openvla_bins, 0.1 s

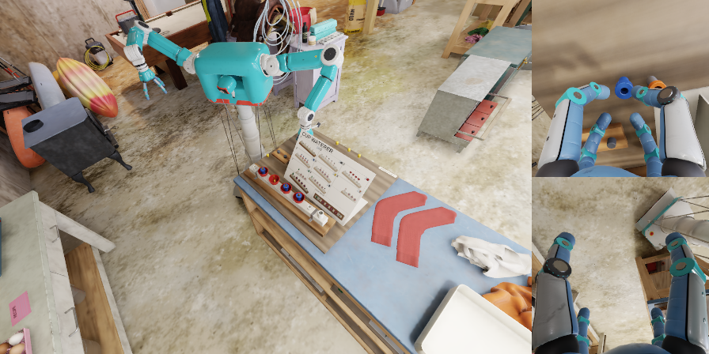R -648 -505 1300, 15 63 77, 93 18 -32, 126, tips 0 -73 123, 72 0 123, 0 72 123, -72 0 123. L 238 -198 1333, 13 62 78, 94 17 -29, 39, tips 0 26 123, 26 0 123, 0 -26 123, -26 0 123. Base. Camera 1849, -14 -61 -78

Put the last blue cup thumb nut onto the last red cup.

128 128 128 128 128 128 255 128 128 128 128 128 128 128 128 128 128 128 128 131 132 132 128 128 128 76 128 127 128 128 128 128 128 129 128 129 128 128 128 128 128
